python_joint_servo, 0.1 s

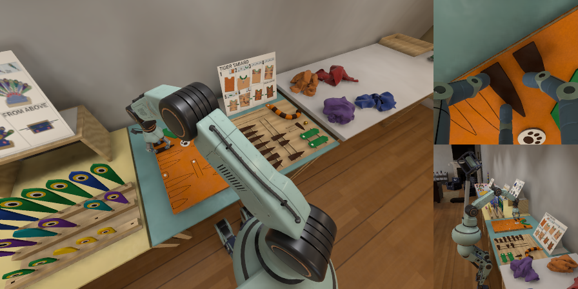R joints -22 48 68 -4 55 86, 559 240 51, 0 1 -100, 46 -89 -1, 47, tips 0 -31 147, 28 16 147, -27 16 147. Torso joints 216. Base. Head -28 55. Camera 39 176 692, 50 -27 -82, -47 -88 0
arm.servo_j([-0.386, 0.836, 1.184, -0.073, 0.953, 1.509])
arm.gripper.move(0.047)
arm.move_thumb(0.000, -0.031, 0.147)
arm.move_index(0.028, 0.016, 0.147)
arm.move_middle(-0.027, 0.016, 0.147)
torso.move(0.216)
base.move(0.000, 0.000, 0.000)
head.move(-0.492, 0.967)

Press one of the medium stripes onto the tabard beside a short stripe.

arm.servo_j([-0.368, 0.859, 1.152, -0.069, 0.960, 1.490])
arm.gripper.move(0.046)
arm.move_index(0.027, 0.016, 0.147)
arm.move_middle(-0.026, 0.016, 0.147)
